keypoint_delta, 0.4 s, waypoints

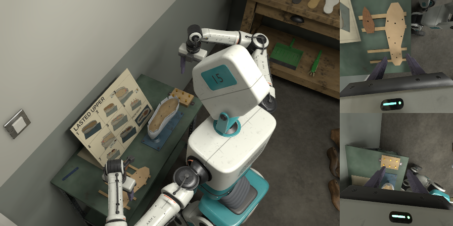R 120 1152 1090, 0 100 0, 89 0 -45, 78. L -188 1295 506, 1 100 0, 90 -1 -43, 68. Base. Camera 1359, 1 81 59, 100 -1 0

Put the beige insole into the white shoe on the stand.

R498504504502498505498500498 L500543498497501499498499501 B500500500
